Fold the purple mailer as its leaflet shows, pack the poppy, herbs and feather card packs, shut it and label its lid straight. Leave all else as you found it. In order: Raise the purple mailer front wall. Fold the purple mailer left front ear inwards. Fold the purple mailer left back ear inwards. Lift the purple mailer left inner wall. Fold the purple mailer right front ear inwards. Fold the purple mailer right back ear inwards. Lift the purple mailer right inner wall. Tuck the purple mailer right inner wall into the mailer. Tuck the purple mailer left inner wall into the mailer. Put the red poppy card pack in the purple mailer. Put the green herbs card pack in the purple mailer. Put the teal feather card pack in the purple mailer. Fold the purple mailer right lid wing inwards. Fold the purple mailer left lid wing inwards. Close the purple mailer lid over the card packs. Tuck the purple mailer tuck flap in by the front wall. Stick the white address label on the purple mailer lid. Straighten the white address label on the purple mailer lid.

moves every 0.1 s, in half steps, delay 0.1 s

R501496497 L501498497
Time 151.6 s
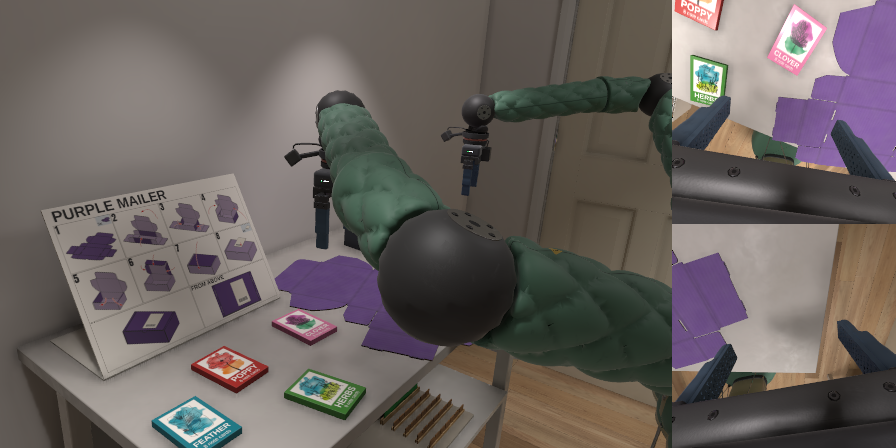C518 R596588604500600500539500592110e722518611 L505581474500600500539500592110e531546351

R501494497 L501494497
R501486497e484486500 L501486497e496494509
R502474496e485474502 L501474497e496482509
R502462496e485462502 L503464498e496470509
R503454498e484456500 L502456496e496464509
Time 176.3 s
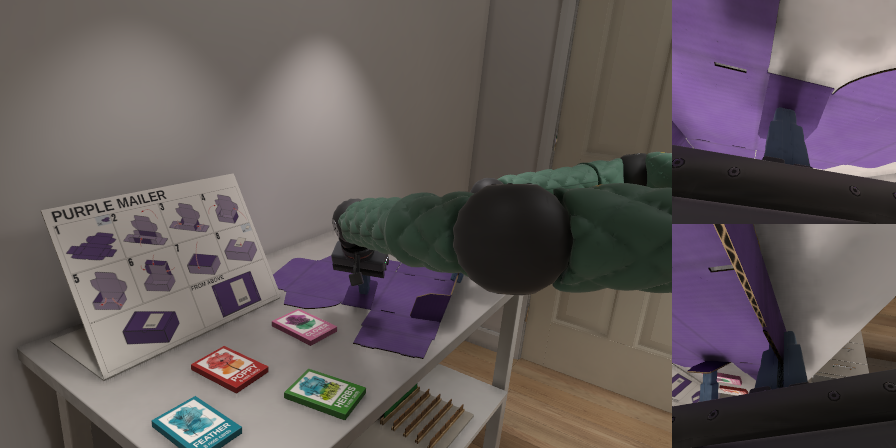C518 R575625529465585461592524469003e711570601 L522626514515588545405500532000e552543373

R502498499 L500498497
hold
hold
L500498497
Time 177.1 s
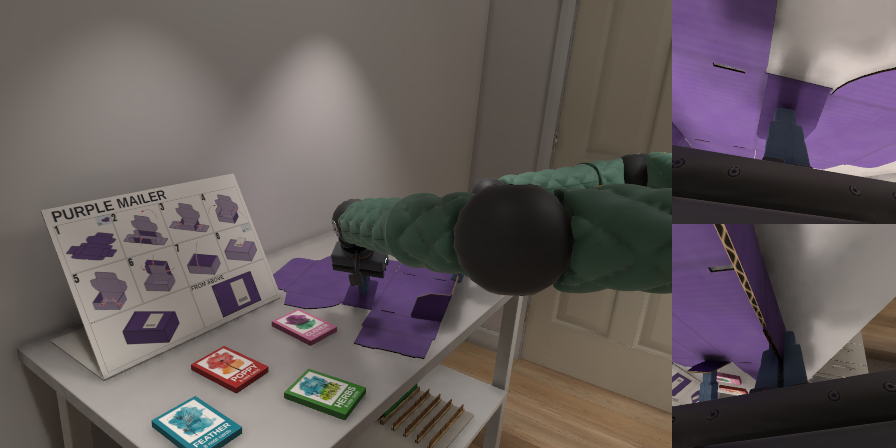C518 R575625529465585462592524469003e711570601 L521626514515588545405500532000e552543373

R503490500494500502500 L511412441496500501500
R503484500493500504500 L517408419
R503484500491500502500 L524434406e508472418
R501486502491500502500 L528466389502500499500e512490405
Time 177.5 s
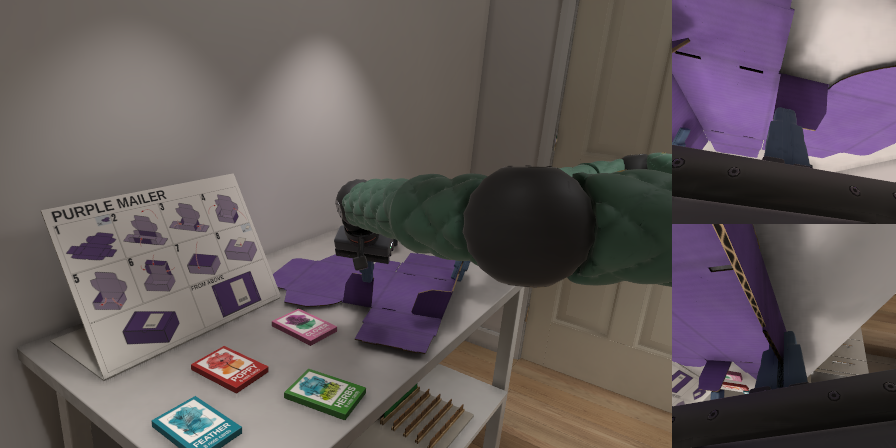C518 R576623529464583458592524468003e713571601 L524612501514589543405500531000e554534355

R501490502490500503500 L530490382e519502394
R501488504490500503500 L532502372e525508389
R503488503490500503500 L532504375e528504399
R504488505490500503500 L532506372494500502500e532506401
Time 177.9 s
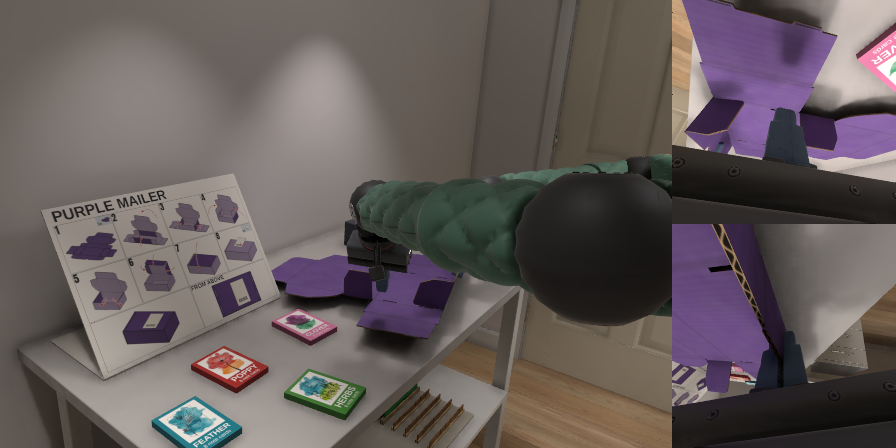C518 R576621530462580453591524467003e715573601 L530610476514589544405500531000e560533330

R504488505491502505500 L533514382490500503500e531504418
R504492502494502502500 L529554447e506520485
R504496502497500503500 L524584517
R501502502503502510500 L520544556500502497500
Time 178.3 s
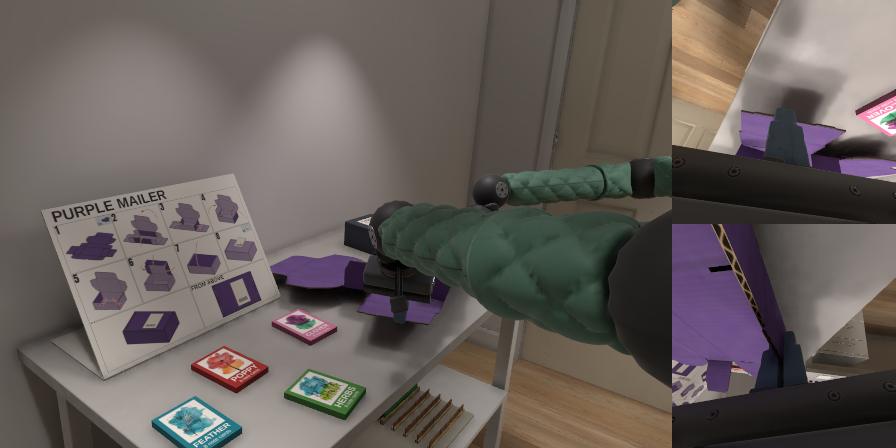C518 R576619531460576449591524465003e717574602 L537621461513590541405499531000e562536321

R504506499508504519500 L520476559
R511500491509504526500 L523430553503500500500
R513496487508504529500e527512501 L528418552504500502500e486474545
R510498490508506529500 L525420559503500500500e483472552
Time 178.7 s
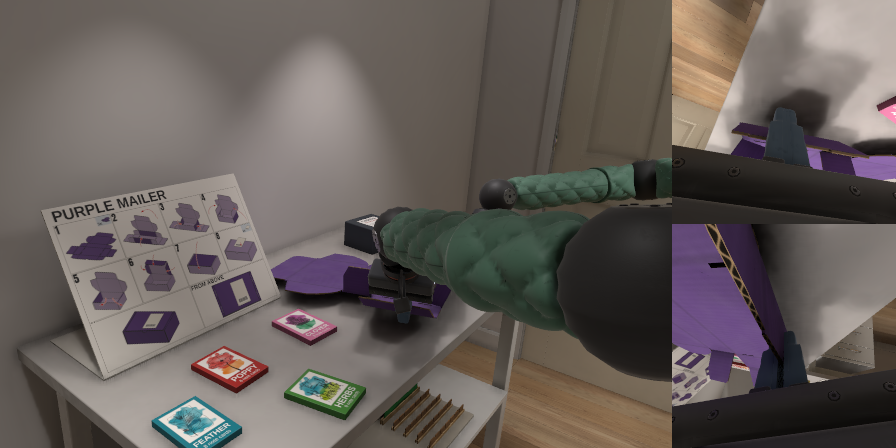C518 R577621530449574456586538466003e723575603 L539614470514590542405500531000e560532328

R506502495509504526500 L526434569502500499500e481478562
R503510495510502515500 L527468577e478490580
R501512494510500502500 L527500577
R498510494512500495500 L526524572498500501500
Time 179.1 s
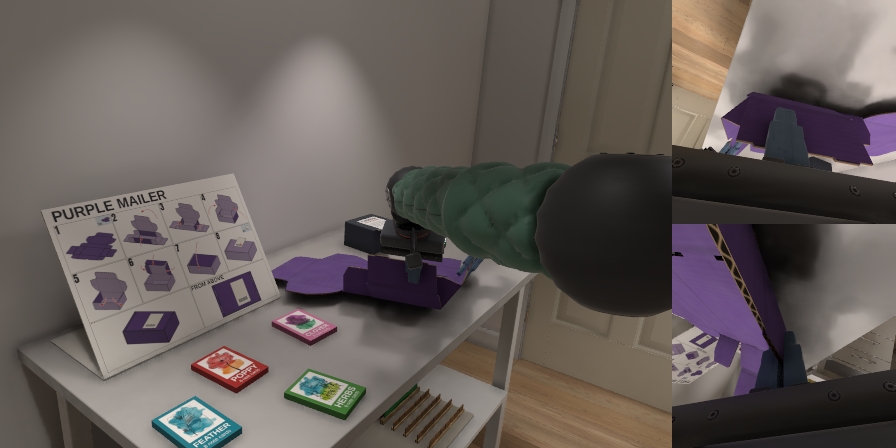C518 R578623529438569463578553467003e726576603 L545604487514589542405500531000e556528341

R499508493515498496500 L523534566
R502508493513498497500 L524540563
R503508495510500497500 L523540556e488520574
R502504496506500498500 L515526534e493514552
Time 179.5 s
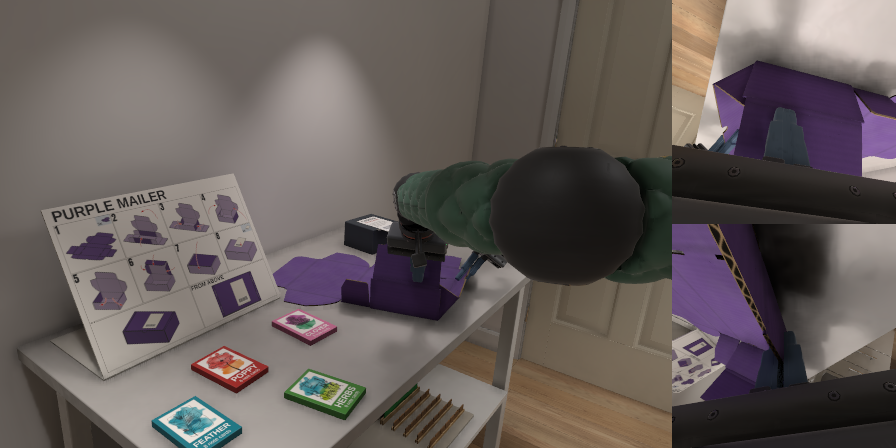C518 R578625529440574469580553471003e723576602 L549613501514590542405500531000e554531356

Re483500496 L507508512e499514527
hold
hold
R502502496
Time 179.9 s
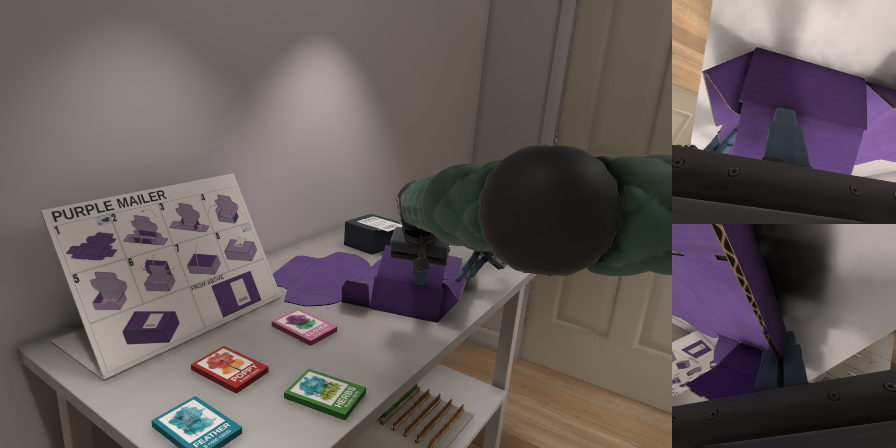C518 R578625529440574469580553472003e723576602 L550614503514590542405500531000e553531357

hold
L506494492
L527476467501500504500
R500500497505498496500 L553460441505500512500
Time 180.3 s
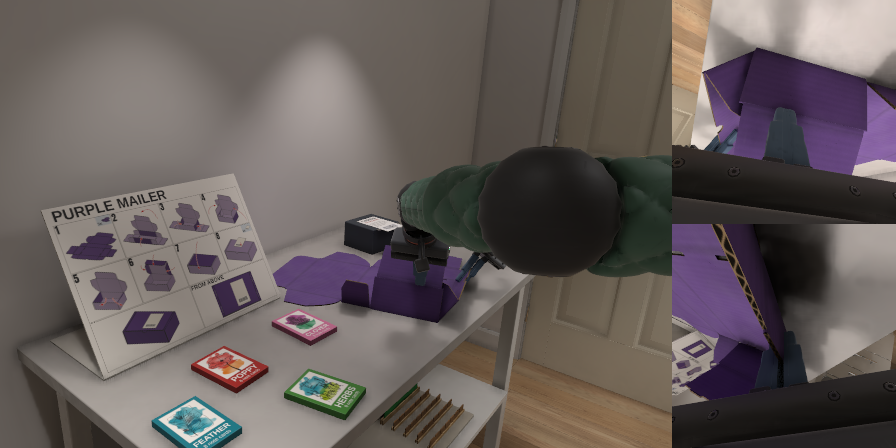C518 R578626529440574469580553472003e723576602 L551614502513590542405500531000e554530354

R500498497501498486500 L575462446511502522500
R497498497497500477500 L583480476516502529536
R493498501493500472500 L566510518512500524500e496498529
R493498504493500472500 L539534551507500515500e488514567
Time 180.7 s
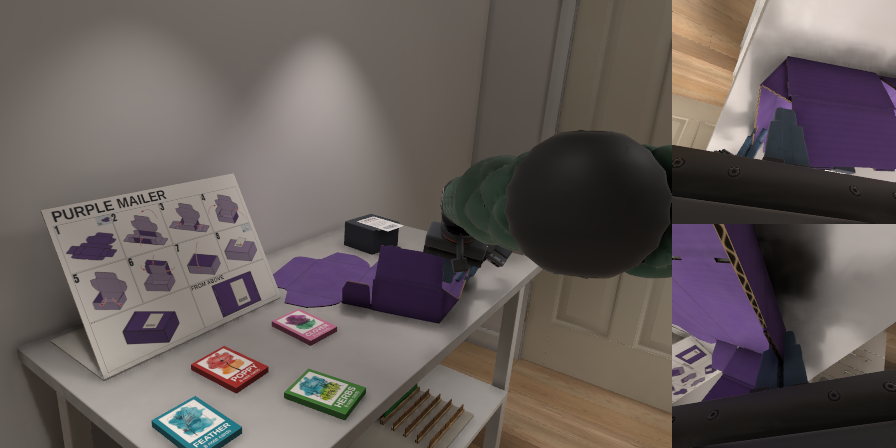C518 R577625528448579467585544471003e718574602 L566608494499587549407481531006e555526348

R492498506493500472500 L517548561504500507500e487528578
R493496504494500474500 L506554555
R499496498497500484500 L501552543
L499548534
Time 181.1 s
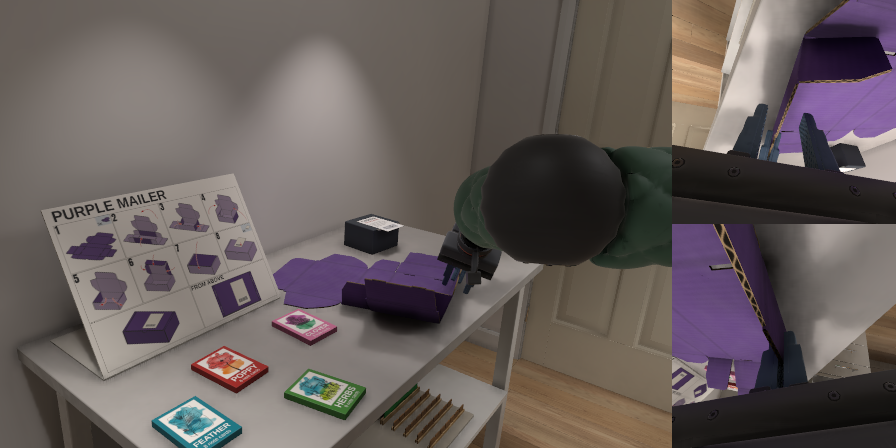C518 R575625529464585461592524469003e711571600 L569621508495586551408476530036e553532361

L500528516
hold
hold
L503496497500500500464
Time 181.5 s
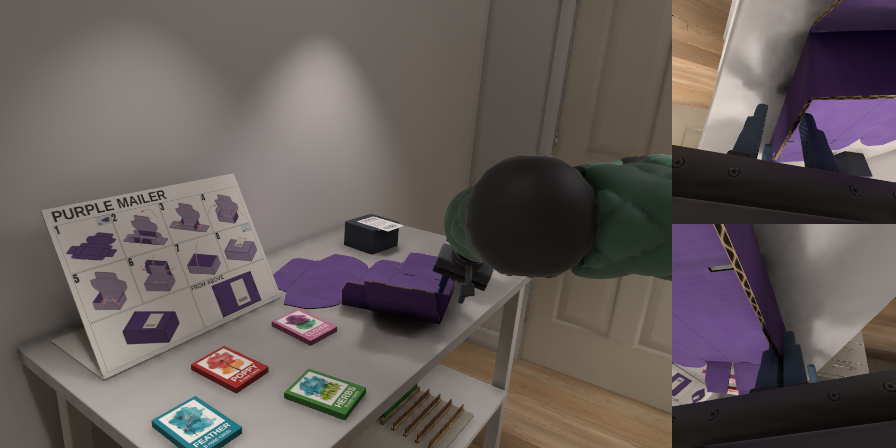C518 R575625529464585462592524469003e711571600 L569625510494586551408476530036e553535364

L502498499
hold
hold
R502498499503500497500
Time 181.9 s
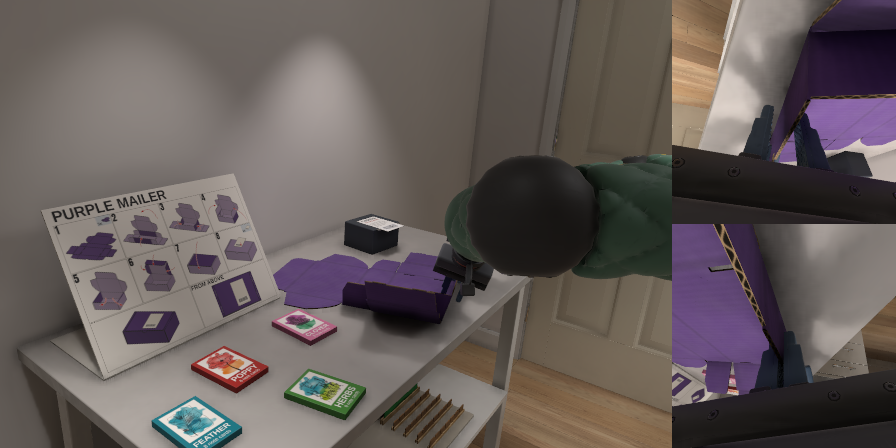C518 R575625529465585462592524469003e711571600 L569625510494586551408476530003e553535364

hold
R502498499502500499527
hold
hold
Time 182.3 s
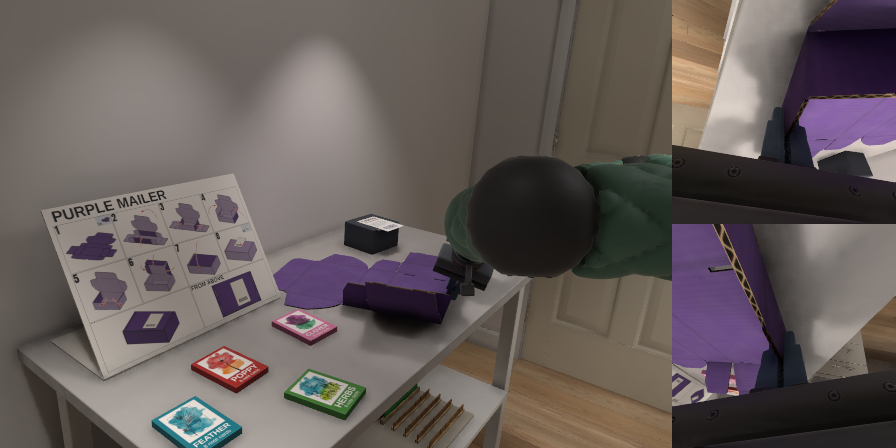C518 R575625529465585461592524469003e711571600 L569625510494586551408476530003e553535364

hold
hold
hold
R504492502
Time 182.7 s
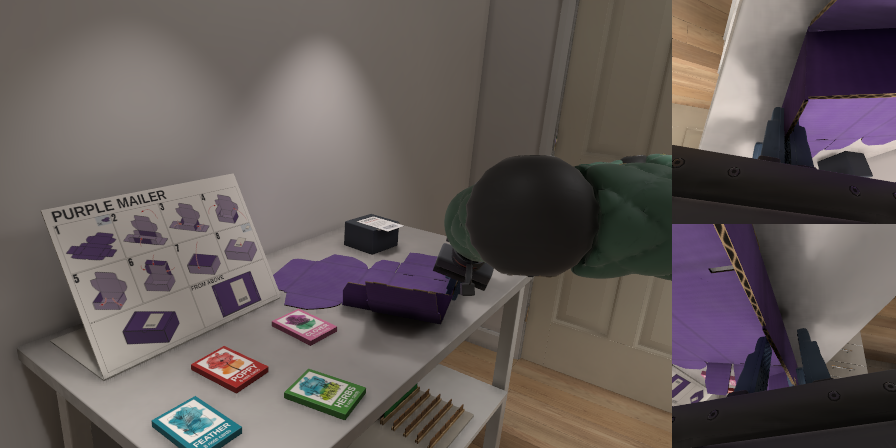C518 R575625529465586462592524469030e710571600 L569625510494586551408476530003e553535364

R518464519
R536440538499500496470
R552444553496500485500e531468516
R559466563492500478500e529474513
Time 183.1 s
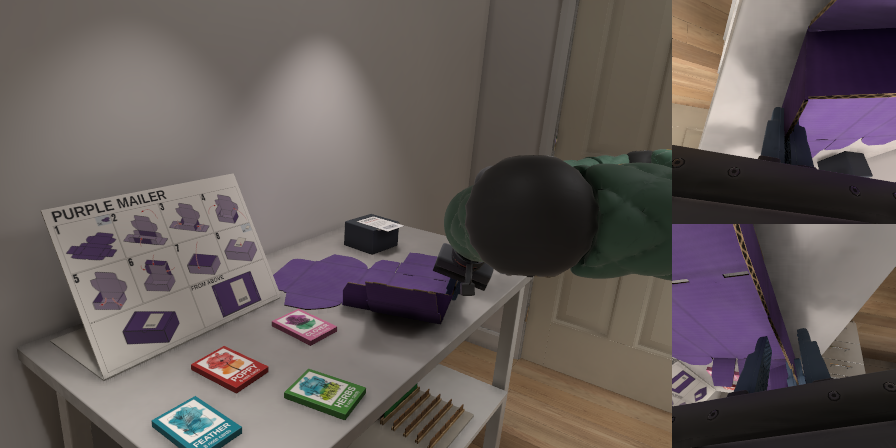C518 R582616536469587461593519469030e717566604 L569625510494586551408476530003e553535364

R558494564491500474500e529488510
R553524558493500475500e518506503
R536552548494500484500e509520498
R523568531497500490500
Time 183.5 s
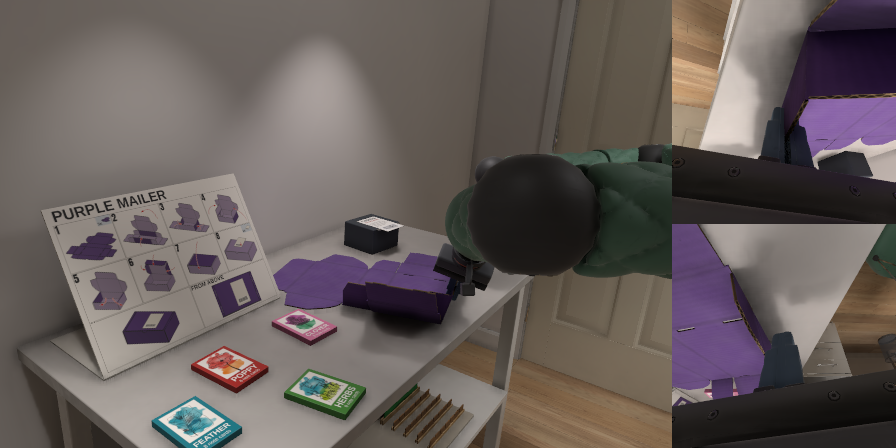C518 R592621549483588456595502468000e724565605 L569625510494586551408476530003e553535364

R511548514
hold
hold
hold
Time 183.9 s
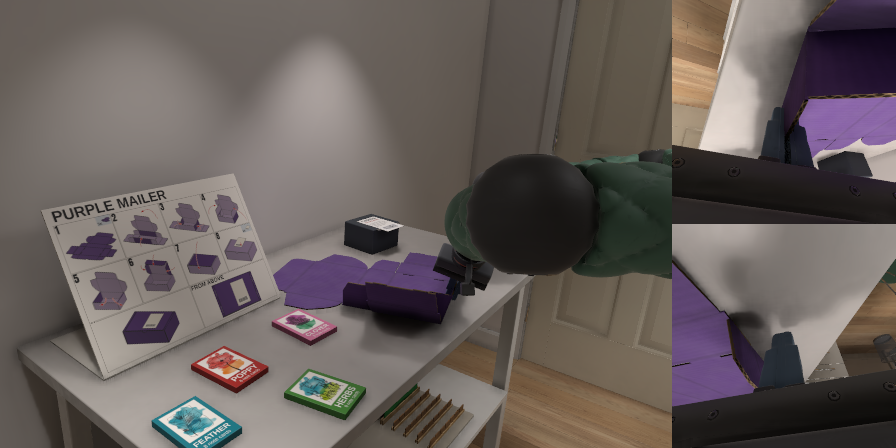C518 R594627551485588455595500468000e725567605 L569625510494586551408476530003e553535364

hold
hold
hold
R499496496
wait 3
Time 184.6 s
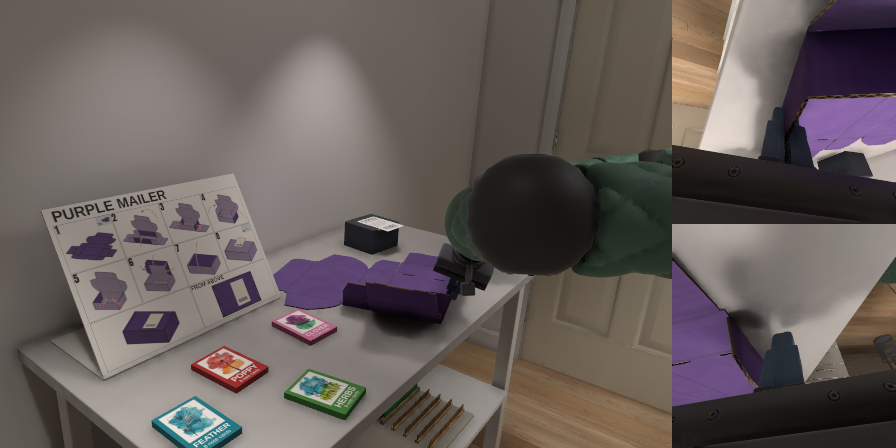C518 R594627551485588456595500468000e725567605 L569625510494586551408476530003e553535364

R480492516
R459484531
R444480530
R444482517
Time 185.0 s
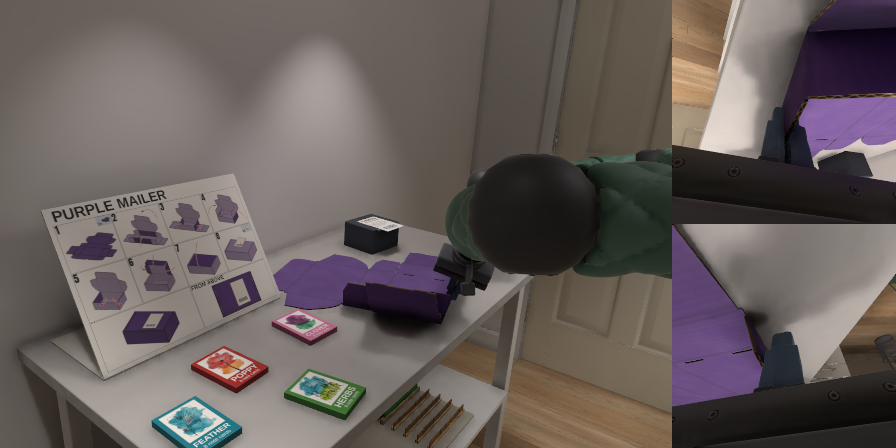C518 R586625556485588455595500468000e719567604 L569625510494586551408476530003e553535364

R443482500e432498481
R443482487
R449484469
R458490455
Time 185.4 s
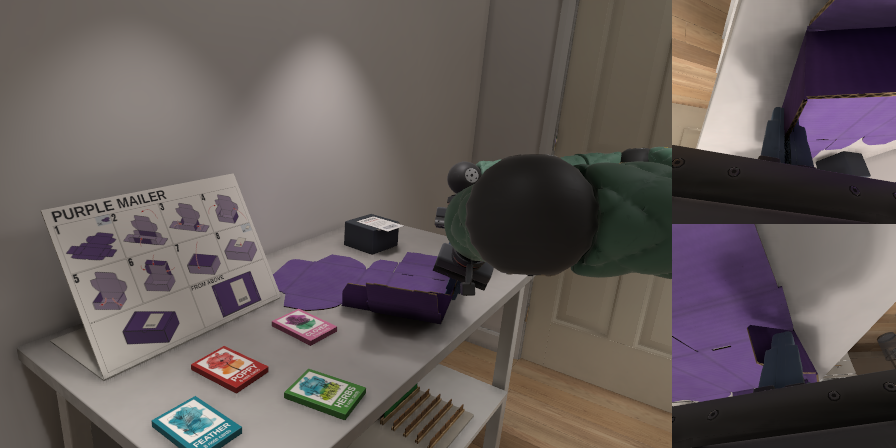C518 R576622555485588455595500468000e708566600 L569625510494586551407476529003e553535364

R468494446
R475494448 L504496499502502499500
R461484506e449498479 L503490497507502499500
R439470571504500502500e443486477 L501484494513502497500
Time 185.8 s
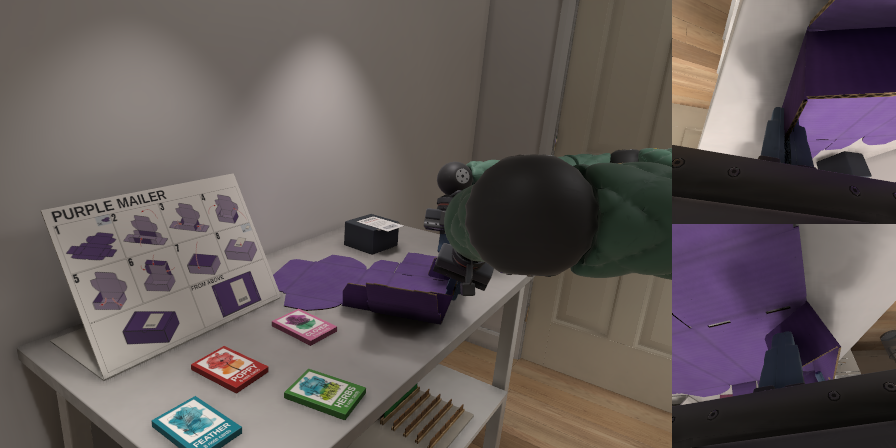C518 R567621548485588456595500468000e699566597 L569624510494585552408475530003e553535363

R429466610508504509500e448482481 L499480493516500494500
R432472615511510517500e462488485 L499480493516500494500
R436476627515514524500e475494489 L499480493516500494500
R442486615516516529500e481504490 L501480494515500496500
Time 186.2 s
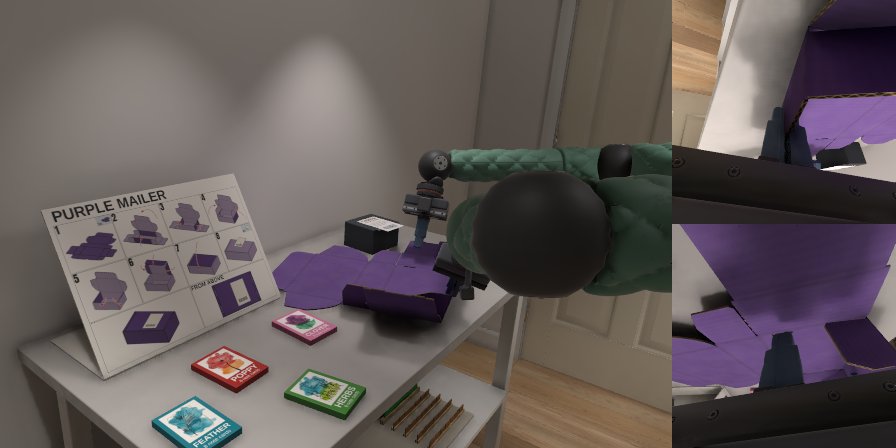C518 R553616569476589462593509464000e694562596 L568621508497579561407476528003e554538355

R450530562511512520500e469524479
R459568497e452538467 L503494497
R469548466e453532468 L502498499502500499500
R482494463501500502500e468510480
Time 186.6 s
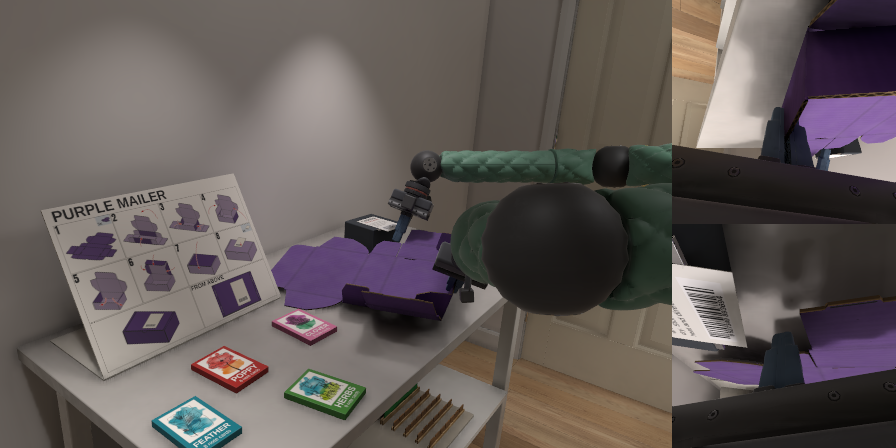C518 R543624578465588468589521460000e689566592 L568620508498577564407476527003e554539353

R493462467e474494488
R495454465e474490488 L506494501
R490470454494500502500e470504483 L505502503497502503500
R482490440490500503500 L505510506490502503500
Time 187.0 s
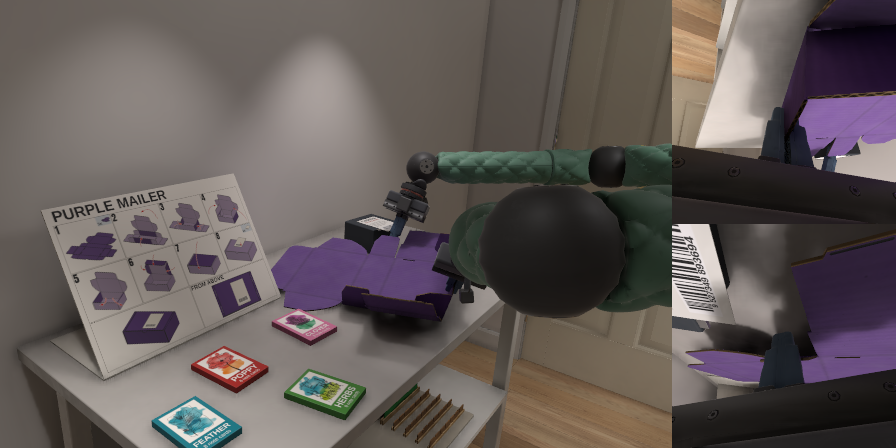C518 R540616570464587468589522459000e687564592 L568620508498577564406476526003e554538353

R481514436491500502500 L505514509485502504500
R480528438 L505516509485502504500
R485538447 L504516505485502504500e497490549
R489540452e467526473 L505512503487502506500e497486547
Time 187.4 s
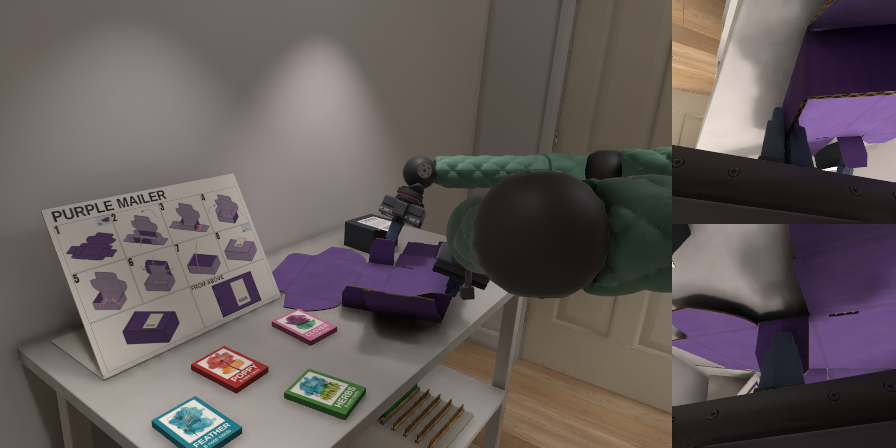C518 R536621559463586464588521458000e683569588 L568624509496583556407476528003e553535361

R494524474 L505504503493502504500e498496535
R500504490
hold
hold
